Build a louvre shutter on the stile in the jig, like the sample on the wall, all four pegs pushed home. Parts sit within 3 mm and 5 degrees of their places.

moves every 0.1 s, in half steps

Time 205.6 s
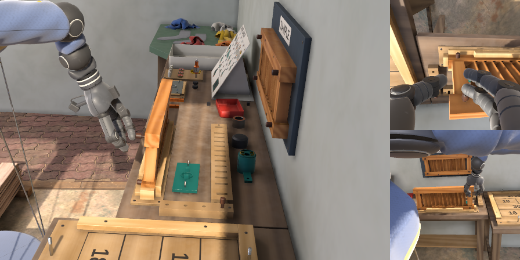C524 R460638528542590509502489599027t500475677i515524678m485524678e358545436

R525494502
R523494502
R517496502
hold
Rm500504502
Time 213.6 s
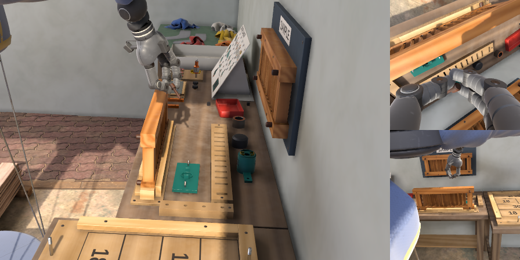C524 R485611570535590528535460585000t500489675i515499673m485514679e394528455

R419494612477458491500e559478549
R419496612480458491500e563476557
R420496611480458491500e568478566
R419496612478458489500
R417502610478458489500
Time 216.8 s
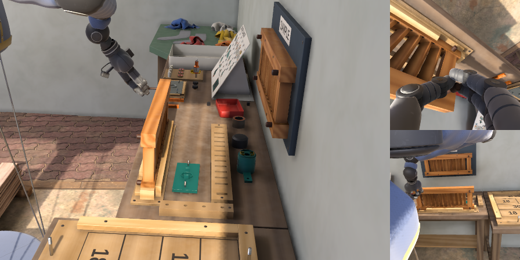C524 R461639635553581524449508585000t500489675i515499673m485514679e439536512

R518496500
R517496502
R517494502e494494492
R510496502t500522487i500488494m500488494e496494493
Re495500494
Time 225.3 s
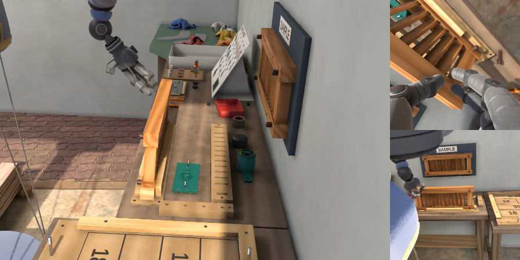C524 R467636631562578505449535579010t500471676i515503677m485503677e446509542

Rt500504503
hold
hold
hold
hold
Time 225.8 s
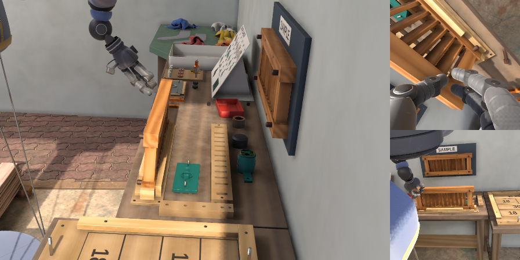C524 R467636631562578505450535579005t500476678i515503677m485503677e446509542

hold
hold
hold
R487496503
R474494506
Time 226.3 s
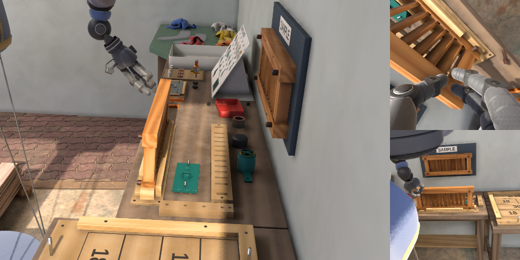C524 R466636631562578505449535579005t500476678i515503677m485503677e446509542

R458492512e503482534
R446490519e502452574
R438488526e499438592
R441486529e492432600
R454490520e490452576
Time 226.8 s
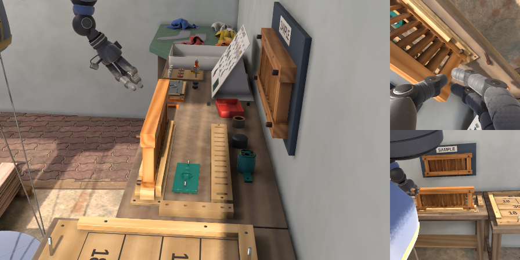C524 R452633637563578506449535579005t500476678i515503677m485503677e446496563

R471492512
R487496503
hold
hold
hold
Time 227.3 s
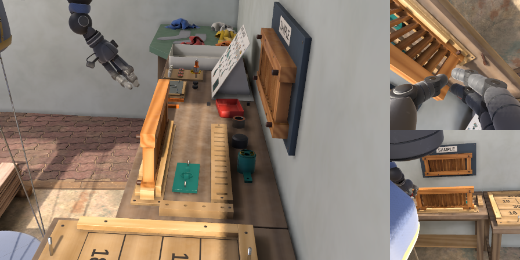C524 R450633637562578505450535579005t500476678i515503677m485503677e445493569

R497498505
hold
R497498503
R497498503
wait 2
Rt500496502i500504502m500504502
Rt500483505i500525508m500525508
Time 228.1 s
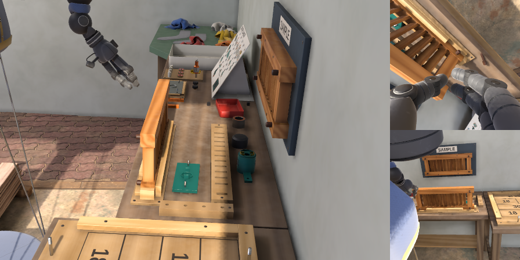C524 R449633637562578505450535579007t500475679i515503677m485503677e445493569

R497498503t500460505i500552509m500552509
Rt500448500i500574501m500574501
Rt500456495i500552497m500552497
Rt500472493i500529495m500529495
Rt500485495i500519494m500519494
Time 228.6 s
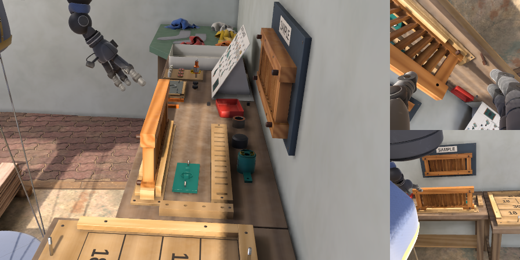C524 R449633637562578505450535579139t500416680i515577682m485577682e445493569

hold
Rt500495498
R498498504500502500500t500507499i500494499m500494499
R499498508503508500500t500512499i500489499m500489499
R500500513505516503500i500489499m500489499e498496517
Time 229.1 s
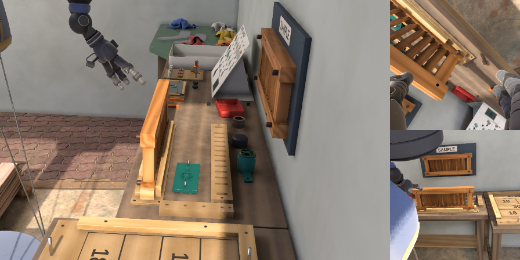C524 R449633638562578504451534580143t500416677i515582679m485581679e445493571

R503502519508526506500t500510499i500490499m500490499e492476538
R504502523509532508500t500508500i500488500m500488500e490472545
R503502526512536508500t500507500i500488500m500488500e494490534
R505502527513538510500t500506500i500488500m500487500e500506516
R505504525513538510500t500507500i500488500m500488500
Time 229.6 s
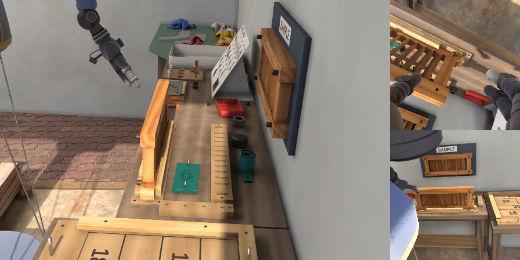C524 R451634643556582494476523594113t500429677i515564678m485564678e444489581

R506504523512538508500t500507500i500488500m500488500
R505502525512538508500t500508500i500488500m500488500e495492522
R505502525513536510500t500509500i500488497m500488497e489476525
R505502527512536508500t500510500i500488492m500488491e496492514
R505502525512538508500t500510500i500487486m500487485e506516498
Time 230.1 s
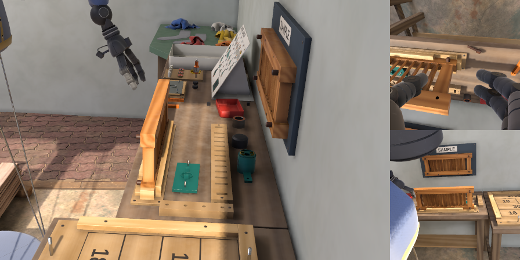C524 R453636649546588486510511599081t500441677i515545675m485544674e442488587

R506504523513538510500t500510500i500488486m500488486e509526490
R508504522513538510500t500511494i500489490m500489491e510524487
R508504522513538510500t500512489i500490495m500490496
R506502523512536508500t500512485i500492499m500494499
R505502525512536508500t500512488m500496500
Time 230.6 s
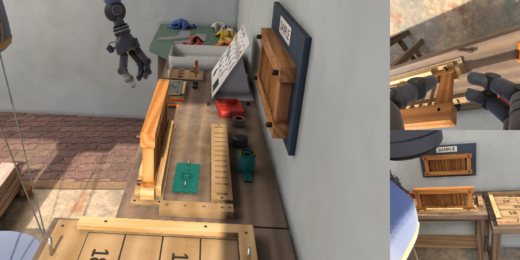C524 R455638655532593482544502590045t500460666i515527660m485527660e445494585

R506504523512538508500t500510492i500498500m500498500
R508506522515538508500t500507497
R507510520515538508500t500505499e509532480
R507514520512538508500t500494503i500499499m500498499
R509516521512536508500t500503500i500500499m500499500
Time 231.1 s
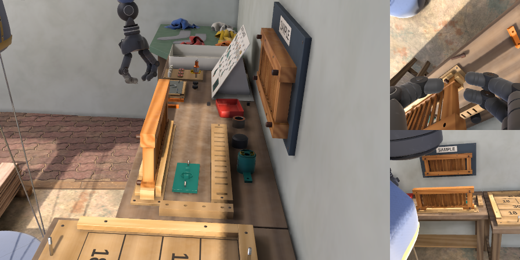C524 R456641661518597485573497568033t500470659i515525660m485525660e447502581

R511522519514536507500i500501500
R512532514514536507500i500501501
R512538511512536508500
R513540510511532507500e508552478
R514544507509526505500e506550482
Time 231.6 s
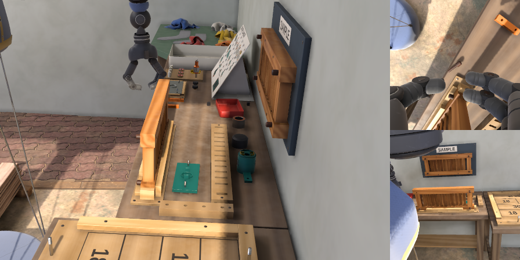C524 R460650665507599491592497539030t500473658i515526660m485525660e449516575

R512544505509522505500e505558478
R511546504508520504500e505568472
R510546502508520504500
R510544502507520505500
R510538502505516503500
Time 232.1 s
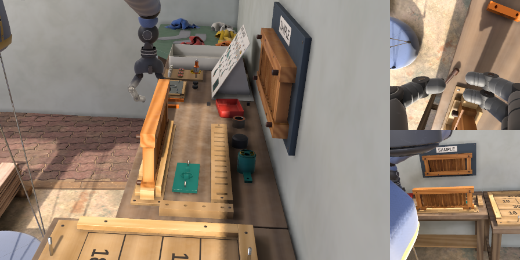C524 R463663666501600497598500520029t500473658i515526660m485525660e450531570

R507524505504512502500
R501512504503508500500
R498504501
hold
hold
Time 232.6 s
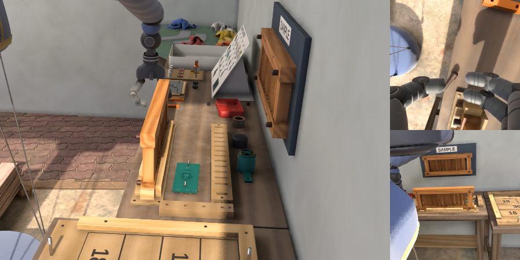C524 R464667666500600500599500514029t500473658i515526660m485525660e450535568

hold
hold
hold
R500496500
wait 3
R498508501
R498518501
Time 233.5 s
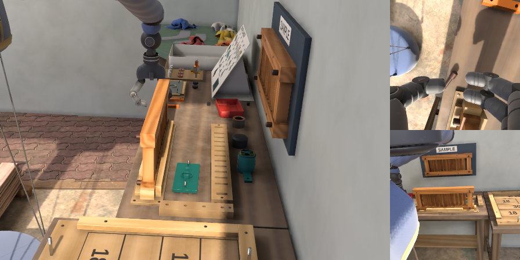C524 R465667666500600500599500514029t500473658i515526660m485525660e450536568

R498530501
R498534501
R497528503
R497516503
R497506503
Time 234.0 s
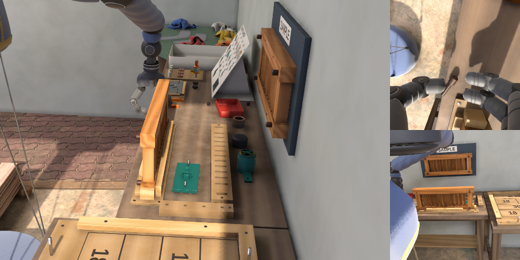C524 R465675666500600500599501514029t500473658i515526660m485525660e450541569

hold
hold
R497506503500498500500
R497514503
R497520503499498498500
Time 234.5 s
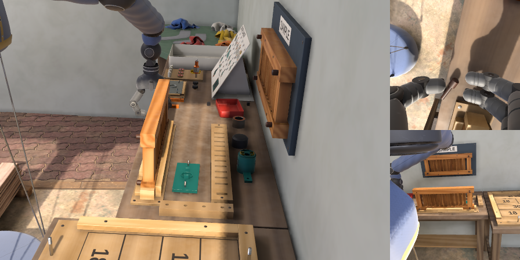C524 R464677666500600500599500515029t500473658i515526660m485525660e450543570

R498520501
R497516503
R498512501
hold
hold
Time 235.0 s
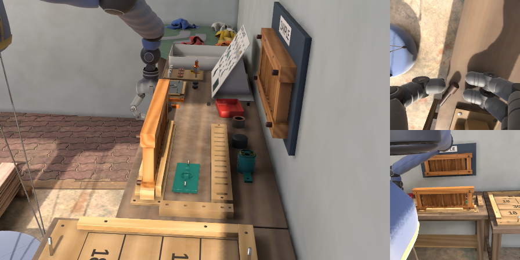C524 R464681666500600499599500515029t500473658i515526660m485525660e449546571

hold
R497498503
R497500503
hold
R498502501
hold
R498502501
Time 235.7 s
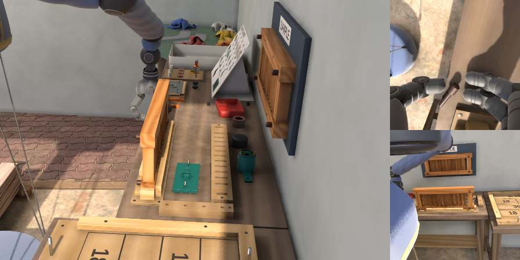C524 R464682666500600499599500515029t500473658i515526660m485525660e449546571

R498502501
R498504501
R498498501
Rm500501500
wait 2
Ri500499500
hold
Rt500505500i500495500m500495500
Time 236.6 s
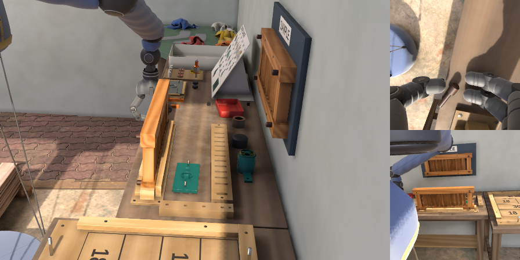C524 R464682666500600499599500515029t500474658i515525660m485525660e449547571

Ri500495500
Ri500495500m500495500
Rt500503500i500495500m500495500
Ri500495500m500495500
Rt500503500i500495500m500495500
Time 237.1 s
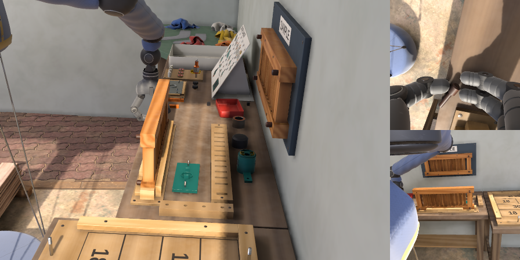C524 R464682666500600499599500515015t500480659i515517660m485517660e449547571

Rt500503500i500495500m500495500
Rt500504500i500495500m500495500
Rt500504500i500495500m500495500
Rt500499500i500495500m500500499
Ri500495500m500501500
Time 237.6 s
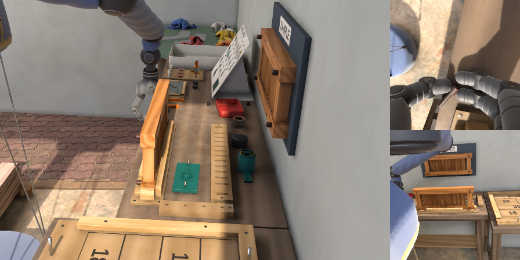C524 R464682666500600499599500515007t500482659i515510660m485514660e449547571

R498500501t500502499i500500499m500498499
R497500503t500504498i500500499m500496499
R497500503
Rt500503499m500496499
R498500501
